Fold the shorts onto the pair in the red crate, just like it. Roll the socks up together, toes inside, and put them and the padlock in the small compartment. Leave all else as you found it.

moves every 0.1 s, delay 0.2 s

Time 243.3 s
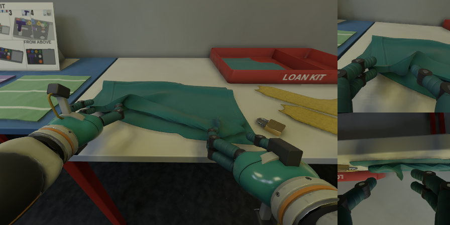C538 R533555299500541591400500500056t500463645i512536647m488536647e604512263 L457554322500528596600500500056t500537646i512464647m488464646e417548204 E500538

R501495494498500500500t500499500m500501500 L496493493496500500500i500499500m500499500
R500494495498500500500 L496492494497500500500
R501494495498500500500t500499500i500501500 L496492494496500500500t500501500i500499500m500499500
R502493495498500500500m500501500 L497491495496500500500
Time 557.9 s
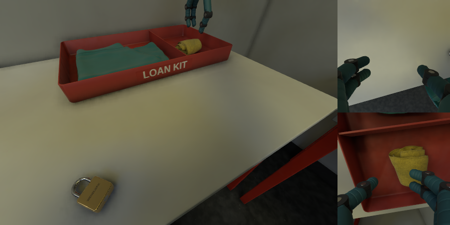C545 R524534395497600507459493591052t500465646i512534647m488534647e565449333 L406516255496598517598500518078t500548646i512453647m488453647e390480176 E460545

hold
R500499499
hold
hold
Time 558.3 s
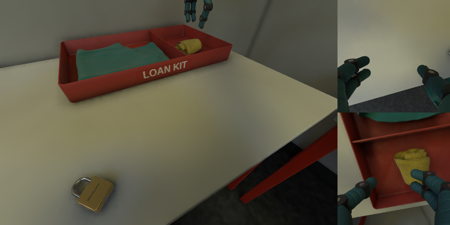C545 R523530391498600505462494592055t500463646i512535647m488536647e567445332 L406516255496598517598501518078t500548646i512453647m488453647e390480176 E460545

R497499492500501500500i500501500
R494499483499503500500t500498500i500502500m500502500
R492497474499505500500e506486496
R489497467499506500500t500497500i500503500m500503500e506483495
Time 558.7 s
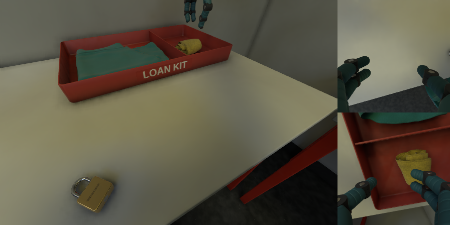C545 R522530388498600505463495593056t500463646i512536647m488536647e567445332 L406516255496598517598501518078t500548646i512453647m488453647e390480175 E460545

R486497461498507500500i500502500e509487495
R484498457498507499500t500497500i500503500m500503500e509492496
R484497457498508499500
R483497457498508500500t500497500i500503500m500503500
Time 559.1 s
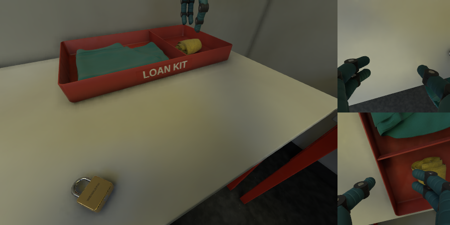C545 R517528373499600503472497596061t500460646i512538646m488538647e571438330 L406516255496598517598500518078t500548646i512453647m488453647e390480176 E460545

R483499456498508500500t500498500
R482499456498508500500i500502500m500502500
R482500457499508500500e490488497
R481500457499508500500
